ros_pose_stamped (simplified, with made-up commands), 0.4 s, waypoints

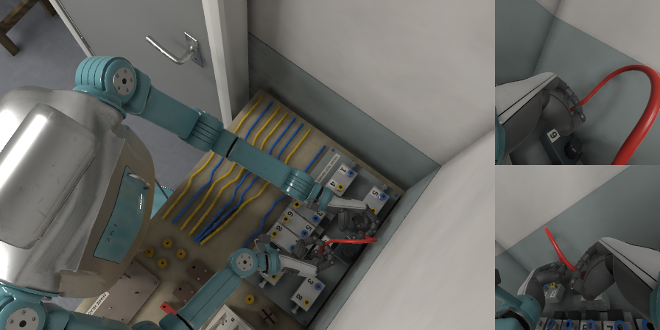R 594 94 138, 49 82 -30, 86 -51 0, 0, tips 17 41 106, 18 57 108, 7 45 63. L 688 132 123, 61 -73 -30, -77 -64 0, 0, tips 18 -41 105, 18 -57 108, 6 -45 63. Base. Camera 458 -89 1406, -8 24 -97, 96 28 -1
right_pose: {position: {x: 0.5945, y: 0.0940, z: 0.1377}, orientation: {x: -0.700, y: -0.400, z: -0.514, w: 0.292}}
right_gripper: {position: 0.0000}
right_thumb: {thumb_x: 0.0172, thumb_y: 0.0409, thumb_z: 0.1058}
right_index: {index_x: 0.0184, index_y: 0.0565, index_z: 0.1084}
right_middle: {middle_x: 0.0066, middle_y: 0.0449, middle_z: 0.0628}
left_pose: {position: {x: 0.6884, y: 0.1317, z: 0.1226}, orientation: {x: 0.729, y: -0.341, z: 0.537, w: 0.251}}
left_gripper: {position: 0.0000}
left_thumb: {thumb_x: 0.0176, thumb_y: -0.0413, thumb_z: 0.1053}
left_index: {index_x: 0.0185, index_y: -0.0566, index_z: 0.1080}
left_middle: {middle_x: 0.0064, middle_y: -0.0448, middle_z: 0.0626}
base: {forward: 0.0000, left: 0.0000, turn_left: 0.000}

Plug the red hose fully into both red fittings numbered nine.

right_pose: {position: {x: 0.6062, y: 0.1030, z: 0.1247}, orientation: {x: -0.694, y: -0.406, z: -0.512, w: 0.301}}
right_thumb: {thumb_x: 0.0226, thumb_y: 0.0668, thumb_z: 0.0832}
right_index: {index_x: 0.0253, index_y: 0.0290, index_z: 0.0847}
right_middle: {middle_x: 0.0066, middle_y: 0.0449, middle_z: 0.0627}
left_pose: {position: {x: 0.7046, y: 0.1179, z: 0.1078}, orientation: {x: 0.729, y: -0.341, z: 0.538, w: 0.251}}
left_thumb: {thumb_x: 0.0227, thumb_y: -0.0667, thumb_z: 0.0842}
left_index: {index_x: 0.0255, index_y: -0.0297, index_z: 0.0859}
left_middle: {middle_x: 0.0064, middle_y: -0.0441, middle_z: 0.0632}
base: {forward: -0.0002, left: 0.0000, turn_left: 0.000}
